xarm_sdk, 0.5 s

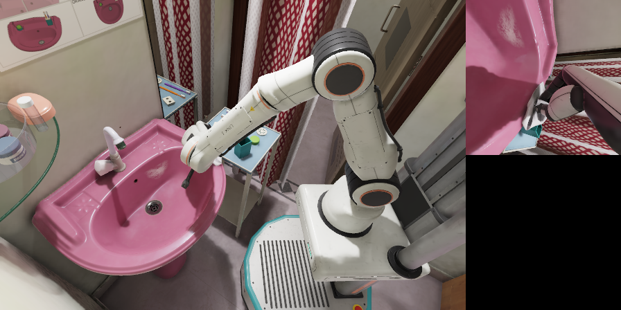R 491 -292 826, -50 -45 -74, 68 -73 0, 0, tips 20 54 177, 26 73 179, 5 69 176, -18 69 173, -39 72 155. Base. Camera 478 379 1572, -8 -65 -75, -100 4 7
arm.set_servo_cartesian([491.2, -292.4, 825.9, -179.7, 42.2, 42.9])
arm.set_gripper_position(0)
arm.move_thumb(20.3, 53.7, 176.7)
arm.move_index(25.6, 73.3, 178.6)
arm.move_middle(5.2, 68.9, 175.7)
arm.move_ring(-17.5, 69.4, 172.9)
arm.move_little(-39.5, 72.5, 155.3)
base.move(0.0, 0.0, 0.0)

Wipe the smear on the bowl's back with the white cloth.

arm.set_servo_cartesian([492.8, -288.2, 851.6, -180.0, 42.3, 42.9])
arm.set_gripper_position(2)
arm.move_thumb(25.7, 89.6, 161.7)
arm.move_index(27.5, 51.1, 169.3)
arm.move_middle(6.0, 63.1, 172.9)
